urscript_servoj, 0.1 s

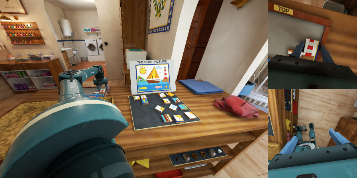R joints 161 37 -125 90 -38 106 -136, 357 -214 398, 0 0 -100, 0 -100 0, 110. L joints 77 96 -88 44 -83 71 11, 229 827 31, 10 19 -98, 89 -45 1, 58. Torso joints 350. Base. Head 57 30. Camera 79 76 443, 47 73 -50, 84 -55 0
servoj([2.8158, 0.6397, -2.1741, 1.5714, -0.6555, 1.8580, -2.3811]) # right
rq_move(0) # right
servoj([1.3367, 1.6677, -1.5390, 0.7668, -1.4459, 1.2323, 0.2007]) # left
rq_move(120) # left
set_torso([0.350])
set_base([0.000, 0.000, 0.0000])
set_head([0.9942, 0.5230])

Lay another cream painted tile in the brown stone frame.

servoj([1.3428, 1.6716, -1.5156, 0.7743, -1.4695, 1.2516, 0.2069]) # left
rq_move(106) # left
set_base([0.000, 0.000, -0.0001])
